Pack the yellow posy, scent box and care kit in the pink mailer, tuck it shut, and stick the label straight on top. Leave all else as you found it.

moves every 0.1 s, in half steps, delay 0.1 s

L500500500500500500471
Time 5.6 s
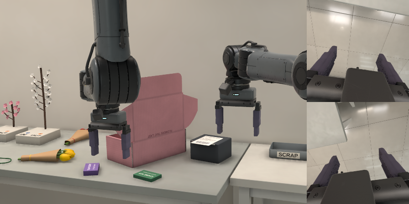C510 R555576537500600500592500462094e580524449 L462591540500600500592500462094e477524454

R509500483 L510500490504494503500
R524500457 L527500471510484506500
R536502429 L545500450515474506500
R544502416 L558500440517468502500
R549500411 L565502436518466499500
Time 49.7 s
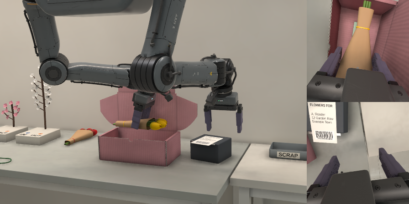C510 R554586592508598519593500463094e496527509 L478592636475596511537499593072e409530605

L500556500
L500566500
L500570500
L502564499
L502552499
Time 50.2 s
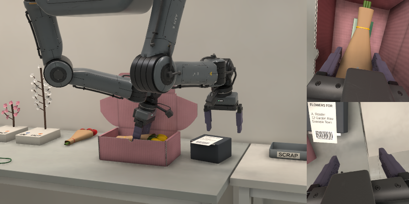C510 R554586592508598519593500463094e496527509 L478610636474596510537500593072e415532597

L500536500
L498520501500500500514
L500508500
hold
hold
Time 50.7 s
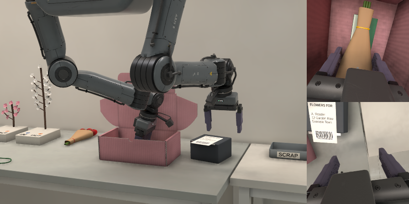C510 R554586592508598519593500463094e496527509 L479615636474596510537500593072e418532595

hold
hold
hold
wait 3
R470492503510494497460 L500468500
R437482506518488492460 L500434500
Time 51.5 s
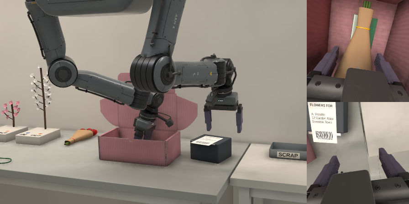C510 R553586592508598520593500463094e495526506 L478614636474596510537500593086e416532596

R413474508525482491460 L496416500500502500500
R406466511530476492500 L493412504502508499460
R401456519535470497460e511452421 L477426515506522499460
R403452527536464498462e502460442 L455450523509536500460
R420450533535460501500e519476464 L446466526512546500500
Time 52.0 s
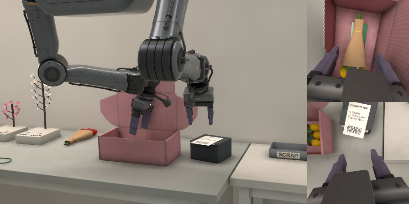C510 R531578595508589544598501481054e501516485 L476594638477596515545497589086e406531605

R439448539534456504500 L444472531513552499500
R460448543532452508500 L448474534515554498460
R475450546529450511500 L450474530514554497465
R489452550526450513500 L454472528514552497500
R499456551523450512500 L457470526514552497500
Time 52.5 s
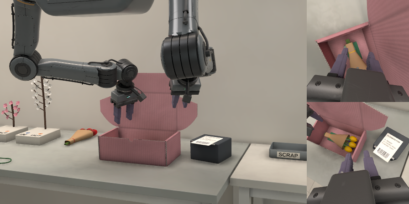C510 R515564606480571567597504524028e518516482 L461586645491593536581487557046e380525610

R508456555521450513500 L463470528513554495500
R517456559521450513500 L465470524513554495500e423480431
R523456562519450514500 L469468522513552495500e432480428
R525458566519450514500 L472466525515552494500e445478434
R528458567518450513500e605478627 L476468523516552496500e449470458
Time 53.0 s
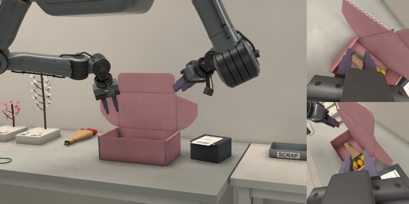C510 R517550623437550559570505571028e555523513 L450576653519587546597478502028e355517593

R528460562517452514500e611454626 L478470519514552497500e450460493
R523468558514460513500e585452615 L484468520513552495500e448450522
R509480550512468509500e553460599 L485468518513552495500e449442535
R487494535507482505500e527474565 L485470515514554497500e453438540
R475506521502494503500e510488531 L488472516516554496500e462440542
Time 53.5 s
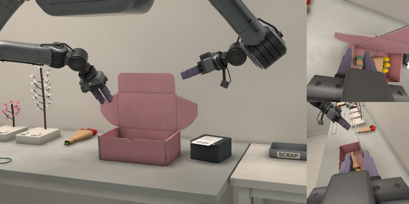C510 R522543637414536537540500592028e574513538 L446568658543580543587477456028e344506595

R478508510e502498512 L490474515516552496500
R490502503500500500500 L491474517514552497500
L492478518515554498500
L491480517515554498500
L491484517514552497500
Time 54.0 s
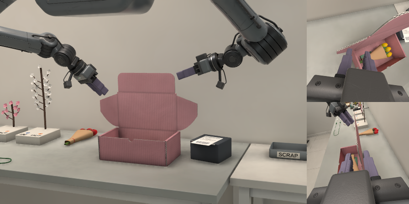C510 R518543640413534535537500593028e575512542 L443560663564572524548486413028e335490608

L490488519512552498500
L487494521512554500500
L483498523511556499500
L480506525508556498500
L476514527506554499500
